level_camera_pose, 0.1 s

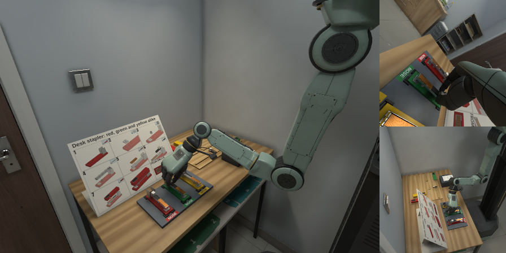R -91 545 651, -26 94 21, -73 -6 -68, 1, tips 20 42 149, 21 71 151, 8 53 80, -13 50 71. Base. Camera 1383, -1 41 91, 100 2 0
R477636413474594521427494432001t500500500i500500500m500500500r500500500 B500500500

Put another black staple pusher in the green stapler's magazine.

R477636413474594521427494432002t501500500i500501500
